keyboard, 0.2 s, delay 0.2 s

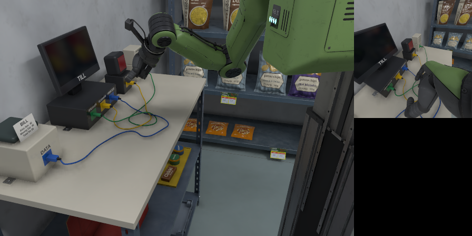R -151 358 875, -55 82 -12, 9 20 98, 32, tips 15 14 108, 16 79 109, 6 43 74, -10 40 66. Base. Camera 539, 0 49 87, 100 0 0

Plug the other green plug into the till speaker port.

esc
